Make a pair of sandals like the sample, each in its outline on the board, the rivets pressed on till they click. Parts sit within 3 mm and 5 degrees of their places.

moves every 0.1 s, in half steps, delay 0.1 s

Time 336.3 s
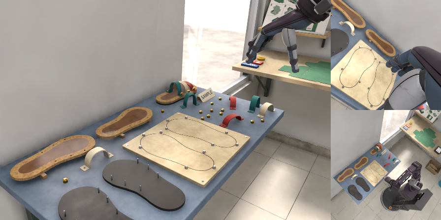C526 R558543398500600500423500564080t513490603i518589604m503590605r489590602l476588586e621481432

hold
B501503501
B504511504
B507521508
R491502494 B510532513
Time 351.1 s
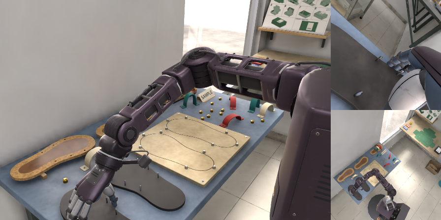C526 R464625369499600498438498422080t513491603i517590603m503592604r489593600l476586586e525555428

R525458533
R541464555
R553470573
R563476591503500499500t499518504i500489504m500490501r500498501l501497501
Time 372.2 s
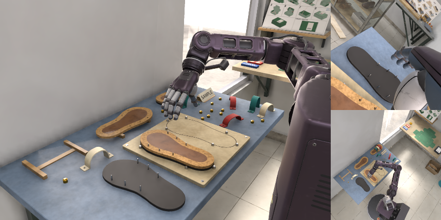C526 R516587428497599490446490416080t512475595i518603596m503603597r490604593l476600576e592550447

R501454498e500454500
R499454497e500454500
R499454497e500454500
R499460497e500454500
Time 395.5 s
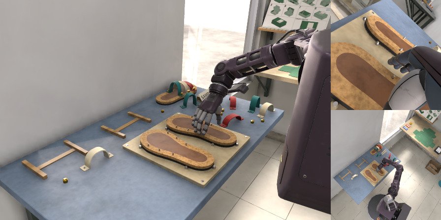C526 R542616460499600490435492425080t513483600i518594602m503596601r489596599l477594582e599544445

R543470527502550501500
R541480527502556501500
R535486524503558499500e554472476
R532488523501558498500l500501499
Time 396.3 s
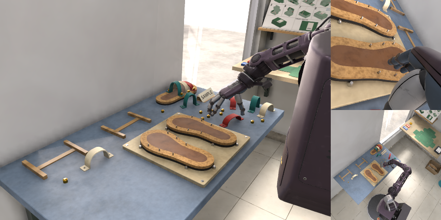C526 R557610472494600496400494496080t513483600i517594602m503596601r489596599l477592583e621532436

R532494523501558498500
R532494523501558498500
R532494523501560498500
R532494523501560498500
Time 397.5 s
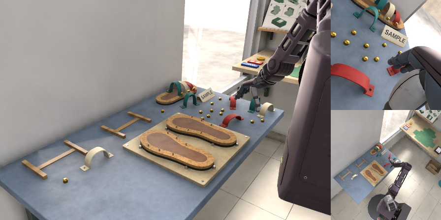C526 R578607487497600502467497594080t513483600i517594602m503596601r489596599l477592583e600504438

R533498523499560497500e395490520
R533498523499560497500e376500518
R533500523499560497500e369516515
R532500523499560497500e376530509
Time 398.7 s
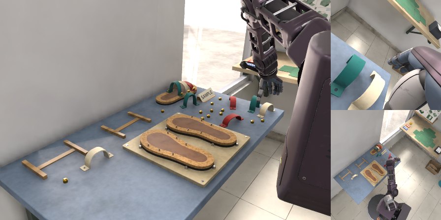C526 R602608505500600500572500569080t513483600i517594602m503596601r489596599l477592583e564517445

R521500511e531512509
R507498503
R501498498500500500500
hold
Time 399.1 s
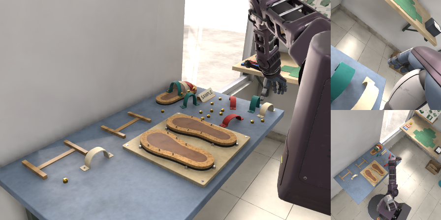C526 R604608507500600500573499568080t513483600i517594602m503596601r489596599l477592583e567517446

hold
Rl499501499
Rt500501501i500502499m500493501r500498500
Rt500503502i498499500m500473498r500482502l500493504
Rt500505503i496496502m501449481r501450491l502469505
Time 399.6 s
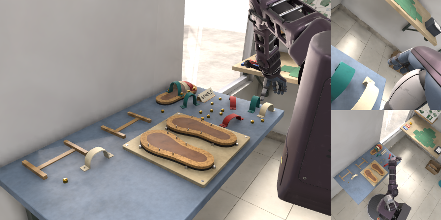C526 R604608507500600500573500568080t513483601i517593602m503585602r489590600l477589585e568517446

Rt500506502i496496501m502452468r502443465l505446487
Rt500504502m501472466r502462457l505453465
Rm501491482r501488469l502476464
Rr501499488l501496479
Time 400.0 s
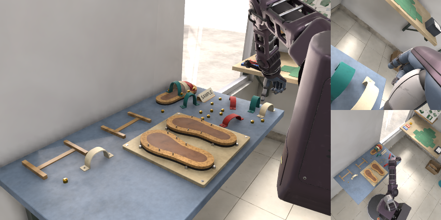C526 R604608507500600500573500568062t513489603i513589603m505538567r491534560l482532558e568517446

Rm500499496r500500496l500500492
Rl500501497
Rl501500499
R499502497t500506502i500494502l501500499
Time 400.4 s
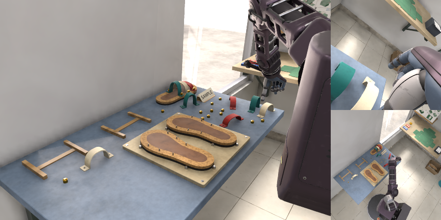C526 R604608507500600500573500568061t513489603i513589603m505537563r491534556l482533551e568517446

R499512497
R500524496
R498534495e502528505
R498538495501502498500e516528507
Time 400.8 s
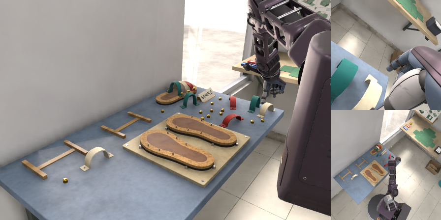C526 R604612507500600500573500568053t513495605i513584605m505537563r491534556l482533550e567520446

R498536495e534522508
R499530497t500503500i500495500e537516505
R501522498502500501500e534516506
R501516498i500496500e524514504
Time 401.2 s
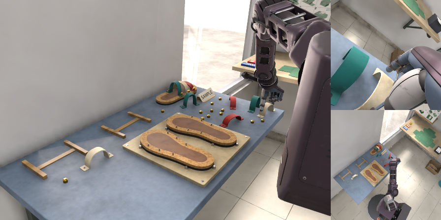C526 R604619507501600500574499567047t513498605i513579606m505537563r491534556l482533550e573525448

R499508497t499502500i499496500e518510504
Rt499503500i499496500e509502500
Ri500496500
Rt500499500i500499500
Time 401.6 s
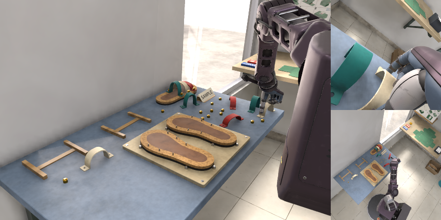C526 R604621507501600501574499567044t512499605i512576605m505537563r491534556l482533550e574525448

Rt501505501i501495501m500500499r500500499l500500499
Rt501510501i501491500m500500497r500500497l500500498
hold
Ri500492500m500500497r500500498l501500498
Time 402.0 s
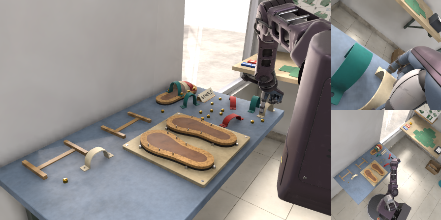C526 R604621507501600501574499567043t513500605i513575605m505537560r492534553l482533548e574525448

Rt500509500i500491500m500500497r500500498l501500498
R499490497500498500500r500500498
R495470496500496500500m500500497r500500498l500500498
R490448493500486500500
R481434487500470500500t500509501m500500498r500500498l500500498
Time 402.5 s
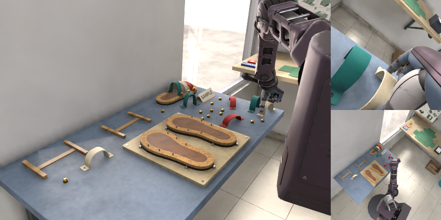C526 R604617507501600501572499569043t513500605i513575605m505537556r492534551l482533546e573520447

R476434481500456500500m500500498r500500498e403476482
R468442477500446500500e395498480
R463454479500440500500e437494483
R462464481500440500500m500501498r500501499l500501499e490472489
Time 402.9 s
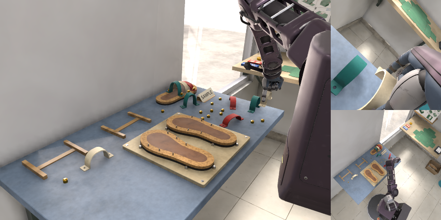C526 R598604503501600501546499589043t513500605i513574605m505537554r492534549l482533544e556516443

R464472478500440500500e518458493
R462476477500440500500e536454494
R458480475499440502500e551450494
R457484474499440502500r500501499l500501499e564450493
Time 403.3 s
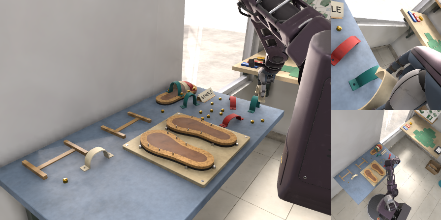C526 R590599500500600501505499600043t513500605i513574605m505538552r492535548l482534543e561507441

R455488474500440500500e573456493
R455490474500440500500e565468491
R455492474500440500500
R455492474500440500500
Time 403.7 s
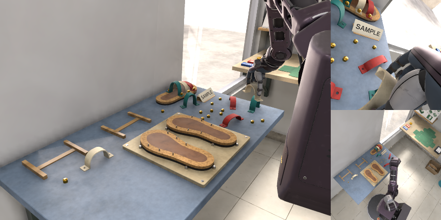C526 R581596495500600501462499593043t513500605i513574605m505538552r492535547l482535543e572499439

R452494475500440500500
R454498475499440502500
R455500474499440502500e514506504
R455500474500440500500e511506505
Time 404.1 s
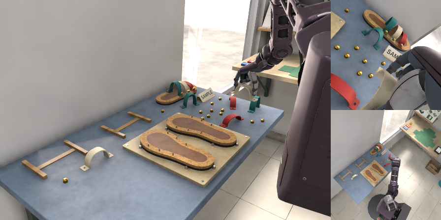C526 R573595490499600501431499572043t513500605i513574605m505538552r492535547l482535543e574499439

R454500475500442500500e499510506
R454502475500440500500e490516509
R455506474498440499500
R453506473498440499500e498520510
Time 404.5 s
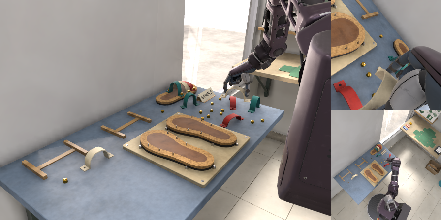C526 R562596485499600501405499531043t513500605i513574605m505538552r492535547l482535543e573501441

R454506475499442502500
R454506475499442502500
R457510474500442500500e495524511
R455510474500440500500e501526512
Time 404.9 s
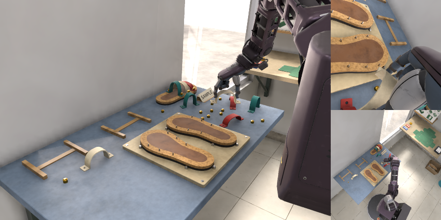C526 R554597481499600500400499494043t513500605i513574605m505538552r492535547l482535543e572504442

R457512474500440500500e495530511
R457512474500442500500e486532511
R455514474500442500500e480534511
R451518472499442502500e476538509
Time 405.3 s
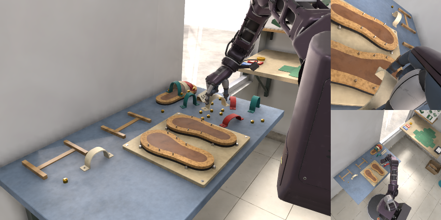C526 R545600476499600499412499453043t513500605i513574605m505538552r492535547l482535543e570509444

R446524470499448502500e473540508
R442530468500462500500e469538506
R449532471500476500500e478536506
R465530480e489530504
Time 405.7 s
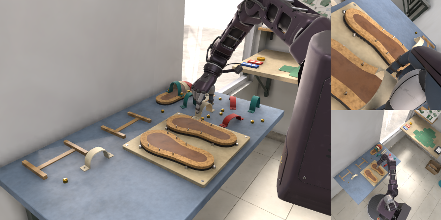C526 R532606469500600499436499423043t513500605i513574605m505538552r492535547l482535543e563518445

R483520488
R494510493502500501500
hold
hold
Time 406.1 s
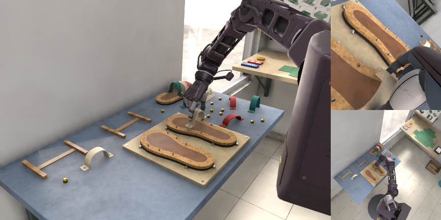C526 R529610467500600499438499421043t513500605i513574605m505538552r492535547l482535543e562521446

hold
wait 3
R503498497
hold
R501498498
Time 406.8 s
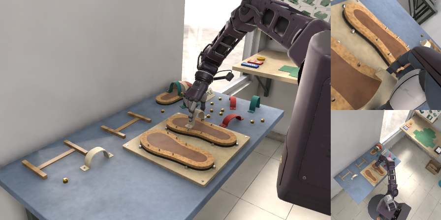C526 R529610467499600499438499421043t513500605i513574605m505538552r492535547l482535543e563520446

hold
hold
R500498496
R496500494499498502500
R496502494
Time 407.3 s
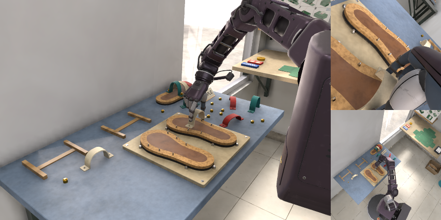C526 R529610467499600499438499421043t513500605i513574605m505538552r492535547l482535543e562521446

R497504497
R499508497
R499508497e511514505
R499506497e519514506
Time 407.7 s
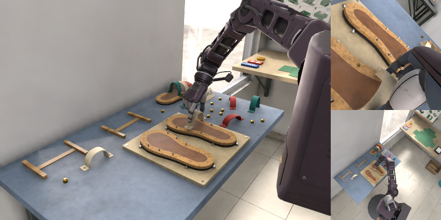C526 R528611467499600499439498421043t513500605i513574605m505538552r492535547l482535543e562522446

R501502498e512508503
hold
hold
hold
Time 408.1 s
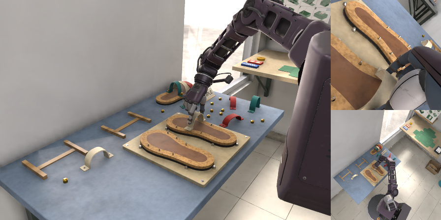C526 R528612467499600499439498421043t513500605i513574605m505538552r492535547l482535543e564523447

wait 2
R501500498
R501502498
R499504497
R499504497e502508501
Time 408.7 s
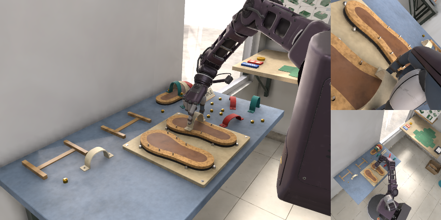C526 R528613467499600499439498421043t513500605i513574605m505538552r492535547l482535543e564523447

Re504506500
R502500496
hold
hold
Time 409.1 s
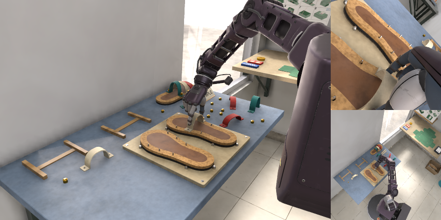C526 R528613467499600499439498421043t513500605i513574605m505538552r492535547l482535543e565524447

Rt499509500r499501499
hold
Rt499508500i501492500
Rt500503500i500497500
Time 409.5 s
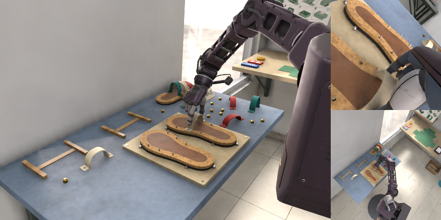C526 R528613467499600499439498421043t512500605i513575605m505538552r491536547l482535543e565524447

Rt501499500i500501500r501499501
Rt501498501i500502500
hold
hold
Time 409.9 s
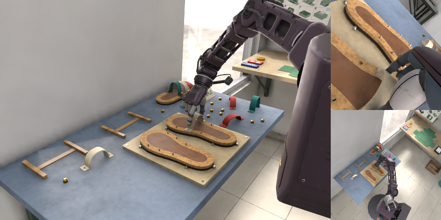C526 R528613467499600499439498421047t513497605i513576605m505538552r492535548l482535543e565524447

Rt500502500i500503500m500499504r500500502l500499503
R501494498m500500505r500499505
R501486498t500501499i500503500m500500505l500499505
R499474497m500500505
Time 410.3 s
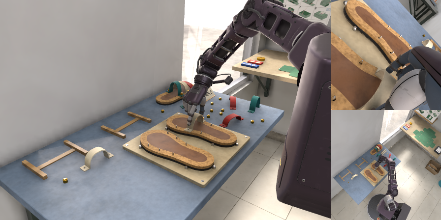C526 R528612467499600499439498421046t513499605i513579605m505537557r492534552l482534546e565524447

R499462497m500500504r499500503l501499504
R502436496t500499500m500499504r499500503
R502412496r500500502
R500400496m500500501r500500501
